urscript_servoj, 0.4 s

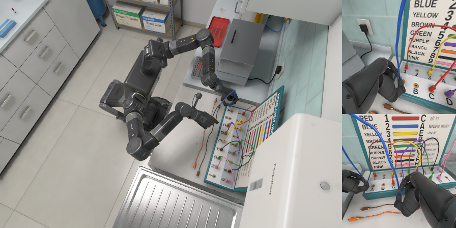R joints 138 54 -97 117 -106 67 -74, 571 -147 140, 27 53 -80, 91 -42 3, 2, tips 16 35 106, 18 58 108, 6 46 62, -10 43 56, -22 42 51. L joints 132 18 -99 93 65 -74 127, 648 -21 113, 35 -47 -81, -82 -56 -3, 2, tips 20 -34 107, 18 -57 108, 6 -45 62, -10 -43 56, -22 -42 51. Torso joints 114. Base. Camera 588 -657 1222, -21 38 -90, 93 36 -7
servoj([2.4115, 0.9393, -1.6868, 2.0370, -1.8468, 1.1683, -1.2898]) # right
rq_move(250) # right
set_thumb([0.016, 0.035, 0.106]) # right
set_index([0.018, 0.058, 0.108]) # right
set_middle([0.006, 0.046, 0.062]) # right
set_ring([-0.010, 0.043, 0.056]) # right
set_little([-0.022, 0.042, 0.051]) # right
servoj([2.3033, 0.3165, -1.7211, 1.6228, 1.1275, -1.2868, 2.2190]) # left
rq_move(250) # left
set_thumb([0.020, -0.034, 0.107]) # left
set_index([0.018, -0.057, 0.108]) # left
set_middle([0.006, -0.045, 0.062]) # left
set_ring([-0.010, -0.043, 0.056]) # left
set_little([-0.022, -0.042, 0.051]) # left
set_torso([0.114])
set_base([0.000, 0.000, 0.0000])

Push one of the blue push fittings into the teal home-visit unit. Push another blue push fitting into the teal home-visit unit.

servoj([2.3937, 0.8877, -1.6901, 1.9995, -1.8698, 1.1582, -1.2671]) # right
rq_move(255) # right
set_thumb([0.018, 0.047, 0.100]) # right
set_index([0.021, 0.047, 0.102]) # right
set_middle([0.006, 0.046, 0.061]) # right
set_ring([-0.010, 0.044, 0.055]) # right
set_little([-0.021, 0.042, 0.051]) # right
servoj([2.2711, 0.2666, -1.7534, 1.5285, 1.1039, -1.2293, 2.2059]) # left
rq_move(255) # left
set_thumb([0.022, -0.060, 0.089]) # left
set_index([0.023, -0.036, 0.091]) # left
set_middle([0.006, -0.046, 0.062]) # left
set_ring([-0.010, -0.044, 0.055]) # left
set_little([-0.021, -0.042, 0.051]) # left
set_base([0.000, 0.000, -0.0002])
